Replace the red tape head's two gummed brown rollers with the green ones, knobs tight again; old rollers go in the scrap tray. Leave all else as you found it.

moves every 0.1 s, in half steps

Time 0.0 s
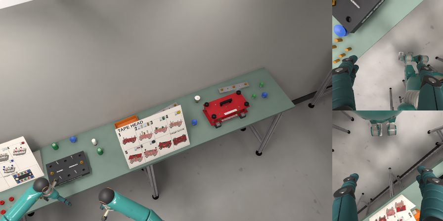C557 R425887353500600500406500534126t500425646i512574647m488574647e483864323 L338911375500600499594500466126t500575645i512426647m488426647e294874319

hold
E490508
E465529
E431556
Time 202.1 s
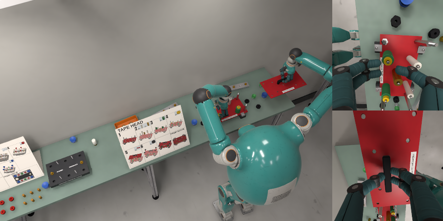C557 R683897567500600500538500407009t500487644i512512646m488513646e732841512 L575918518500600500462500592028t500524628i512478631m488479631e535814473

R448498483 L423446456t500500501
R438498482498500499500 L402476443
R428500480 L399494440
R419500476498500499500 L410500446e420516427
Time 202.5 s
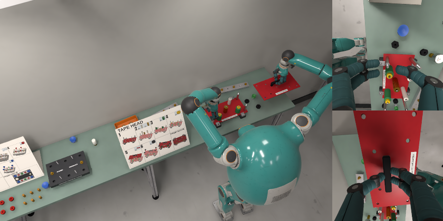C557 R672898564500600499538499407009t500487644i512512646m488513646e727840517 L559911508500600500462500592030t500524629i512477631m488477631e519810456

R410500472 L427502457499498502500e424534441
R402500471498500499500 L444502469e443532453
R395500471 L468502483
R392500469498500499500e426490544
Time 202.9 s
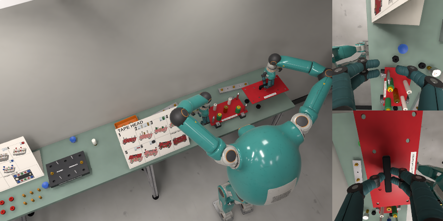C557 R649899558501600498538498407009t500487644i512512646m488513646e715840526 L544911500500600500461500592030t500524629i512477631m488477631e506816446

R392500467e419488541
R392502467497500501500e414492536
R391502466e408496534
R391500466498500499500e403494527
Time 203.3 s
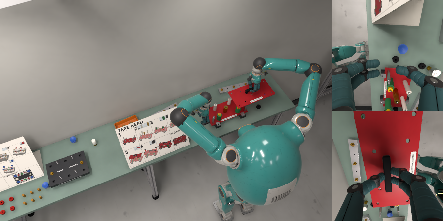C557 R629899552502600497538497407009t500487644i512512646m488513646e697838534 L544911500500600500461500592030t500524629i512477631m488477631e507815446

R394504468e400498522
R395496471498500499500e404496513
R406500471e410502509
R415502474e419502504
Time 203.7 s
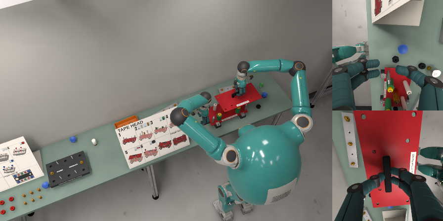C557 R603900544503600496538495408009t500487644i512512646m488513646e676838538 L544911500500600500461500592030t500524629i512477631m488477631e507815446

R425500478499500502500e429502499
R435504480e437504496
R452516485e453510498
R471528491e470514501
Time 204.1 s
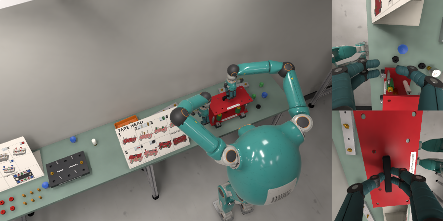C557 R589902540502600496538495408009t500487644i512512646m488513646e662839537 L544911500500600500461500592030t500524629i512477631m488477631e507815446

R487534495
R494522498
R501512498
hold
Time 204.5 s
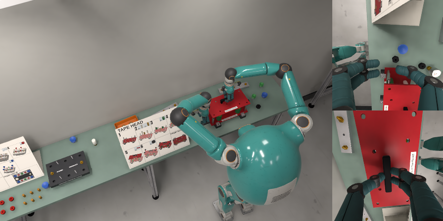C557 R587908539502600496538495408009t500487644i512512646m488513646e660842538 L544911500500600500461500592030t500524629i512477631m488477631e507815446

R500496500
hold
hold
Lt500506506i500494506m500494506
Lt500520515i500479515m500479515
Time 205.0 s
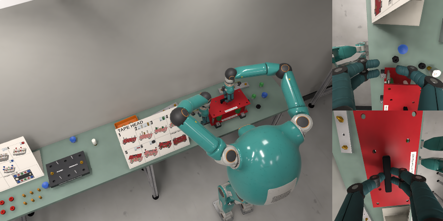C557 R587908539502600496538495408009t500487644i512512646m488513646e660842538 L544911500500600500461500592030t500524630i512477631m488477631e507815446

Lt500534517i500461516m500461516
Lt500540510i500458509m500457509
Lt500528503i500471502
Lt500518498i500485499
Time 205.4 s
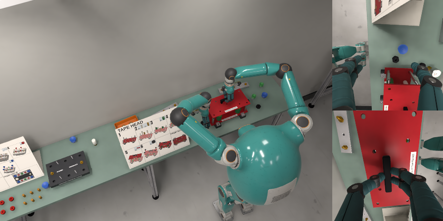C557 R587908539502600496538495408009t500487644i512512646m488513646e660842538 L544911500500600500461500592111t500563647i512435648m488435648e507815446

Lm500495499
hold
R500498500 Lt500497500i500504500m500504500
R500502500498500499500 Lt500488500i500512500m500512500
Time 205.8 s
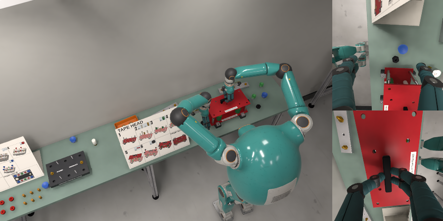C557 R587908539502600496538495408009t500487644i512512646m488513646e660842538 L544911500500600500461500592126t500573646i512427647m488427647e507815446

R500508500 Lt500488500m500512500
R500512500 L500502500t500490499i500510499m500511499
R500512500 Lt500493499i500510499m500511499
R500510500 Lt500495500i500511500m500512500
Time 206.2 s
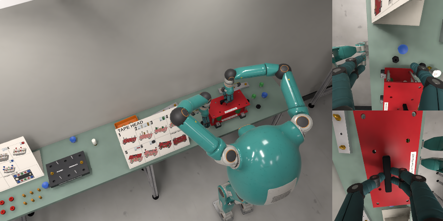C557 R587911539503600495538494408009t500487644i512512646m488513646e660844538 L544911500500600500461500592100t500560645i512441647m488443646e507816446

R500510500 Lt500495500i500512500m500513500
R500512500 Lt500494500i500512500m500513500
R500510500 Lt500493500i500512500m500512500
R500510500 Lt500492500i500512500m500512500
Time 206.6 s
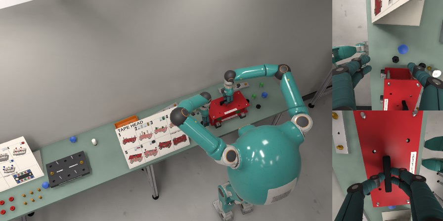C557 R587914539503600495538494408009t500487644i512512646m488513646e659845539 L544911500500600500461500592079t500553646i512456647m488458646e507816446

R501510498 Lt500491500i500510500m500505500
Lt500491500i500505500m500505500
R500498500 Lt500491500i500504500
Lt500490500
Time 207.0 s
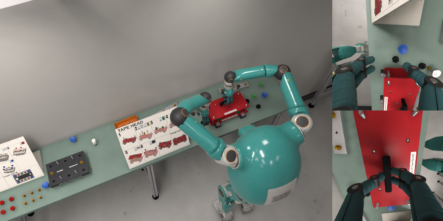C557 R587916539503600495538494408009t500487644i512512646m488513646e659846539 L544911500500600500461500592061t500542646i512464647m488465646e507816446

Rt500536476i500465477m500466478 Lt500498500i500504500m500503500
Lt500497500i500501500m500501500
R500502500t500529484i500472484m500473485 Lt500498500i500502500m500502500
R500500500t500511496i500490496m500490496 Lt500497500i500499500m500499500
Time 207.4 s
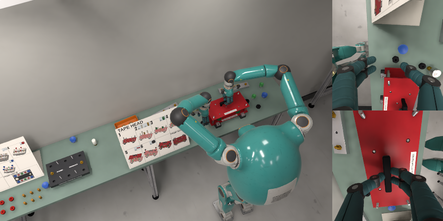C557 R587916539502600495538495408009t500486645i512512646m488513646e659846539 L544911500500600500461500592053t500537646i512467647m488467646e507816446

Rt500499500i500501500m500501500 L500502500t500497500i500502500m500502500
Rt500498500i500502500m500502500 Lt500499500i500499500m500499500
Rt500497500i500503500m500503500 L500502500
R500500500t500497500i500503500m500503500 Lm500499500
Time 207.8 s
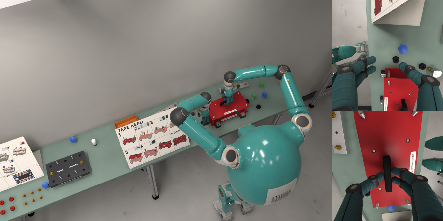C557 R587916539503600495538494408016t500483645i512516646m488516646e659846539 L544912500500600500461500592051t500535646i512466647m488466646e507816446

R500496500t500487500i500513500m500513500 L499500502500502500500
R500484500t500482500i500518500m500518500 L499500519500514500500
R502468501t500485500m500515500 L499498539500530500500
R521460502500492500500 L501498556498542499500
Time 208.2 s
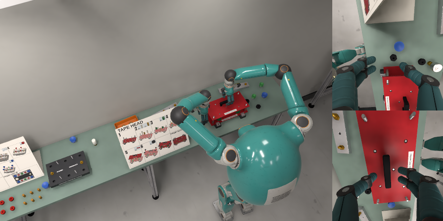C557 R588911539503600495538494408048t500466645i512532647m488532646e660844539 L544911505500600500475500597052t500535646i512466647m488466646e507817449

R547462506503482499500 L499500566498550499500
R581476509502472501500 L498500579500558500500
R608490511502466501500 L500498586500564500500
R624498514502464501500 L501500589499568502500
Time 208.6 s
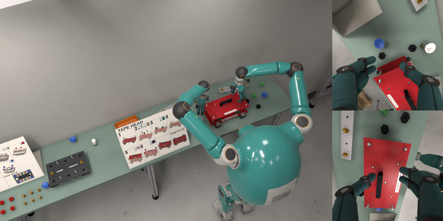C557 R607907541503600497557496418052t500465645i512534647m488534646e676841539 L544912523501600499519501598052t500535646i512466647m488466646e510823460

R626500514502464501500e623496483 L500502591501568503500
R624502514502462501500e622498472 L498512590500568500500e532540560
R622510513500462500500e618504464 L499524584500568500500
R616530512499464502500e607514459 L499542571502568501500
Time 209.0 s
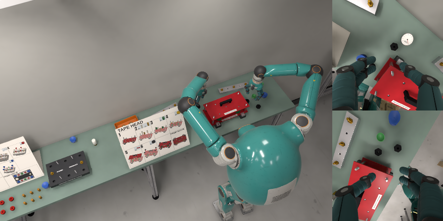C557 R633909544502600499578498437052t500465645i512534647m488534646e703841533 L543915541500600499565500576052t500535646i512466647m488466646e517832474

R603558512499464502500e591524461 L500562554500564500500
R574578508502466501500 L499564534500556500500
R543588505502468501500 L498560516502548501500
R517578500500476500500 L498550506502536501500
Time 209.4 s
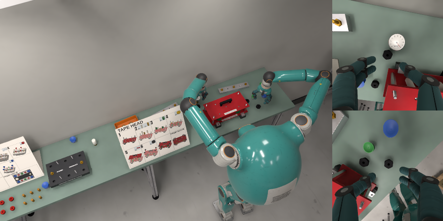C557 R648926546500600499591499458052t500465645i512534647m488534646e717848528 L543929547500600499589500546052t500535646i512466647m488466646e520844481

R506560500500484500500 L499538502502524501500
R502534501 L499520502
L500508500500504500500
hold
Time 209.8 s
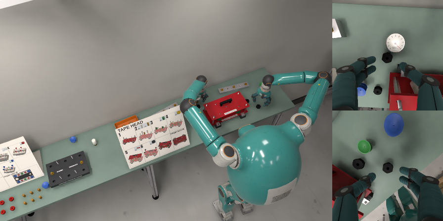C557 R648932546500600500593499462052t500465645i512534647m488534646e717851529 L543933548500600500592500538052t500535646i512466647m488466646e520847482

hold
R498528499t500504500i500496500m500496500 L500526500t500496500i500504500m500504500
R497554501t500505500i500495500m500495500 L500552500500498500500t500495500i500505500m500505500
R499558502i500495500 L500558500t500495500i500505500
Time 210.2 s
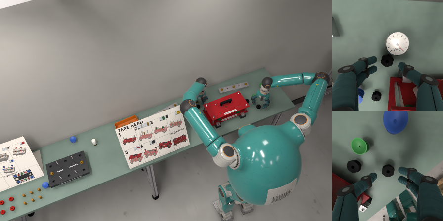C557 R648939546501600499593499462045t500468645i512531647m488531646e716854530 L543940548500600499592500539045t500532646i512469647m488469647e520851483

R499540502502498501500t500504500i500495500m500495500 L501540503t500495500i500505500m500505500
R501520498t500505500i500495500m500495500 L500520500t500495500i500505500m500505500
R501508498i500495500m500495500 Lt500495500i500505500m500505500
Rt500504500i500495500m500495500e500492500 L500500500t500494500i500505500m500505500
